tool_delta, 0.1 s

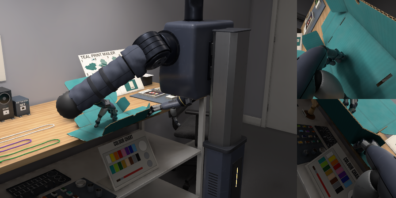R 70 580 1564, -27 96 4, -95 -28 12, 96, tips 15 -36 106, 21 130 107, 4 129 109, -13 131 104, -31 125 83. L -208 544 1479, -18 97 19, -69 1 -73, 96, tips 15 12 123, 21 -106 124, 4 -105 125, -13 -107 122, -28 -103 103. Base. Camera 1418, 0 28 96, 100 1 0

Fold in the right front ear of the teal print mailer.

R483509495510506480500t500500500m500501499r500500501l500500500 L507504515501502501491t506494502i503501500m501501500r500499500l500499499 B500500500
